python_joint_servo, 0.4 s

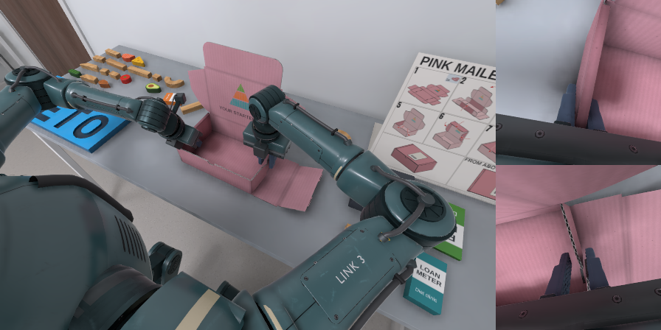R joints 86 33 -89 98 82 -88 66, 480 -119 807, 9 -1 -100, -1 -100 1, 22. L joints 80 40 -93 119 51 -80 82, 469 122 781, 48 -1 -88, -2 -100 0, 9. Torso joints 259. Base. Camera 114 -257 1303, 53 29 -80, 46 -89 -1
right.servo_j([1.502, 0.574, -1.546, 1.717, 1.430, -1.542, 1.152])
right.gripper.move(0.022)
left.servo_j([1.404, 0.704, -1.629, 2.078, 0.884, -1.401, 1.435])
left.gripper.move(0.009)
torso.move(0.259)
base.move(0.000, 0.000, 0.000)

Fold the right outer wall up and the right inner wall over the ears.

right.servo_j([1.596, 0.658, -1.459, 1.738, 1.550, -1.674, 1.086])
right.gripper.move(0.000)
left.servo_j([1.388, 0.706, -1.647, 2.080, 0.827, -1.387, 1.453])
left.gripper.move(0.000)
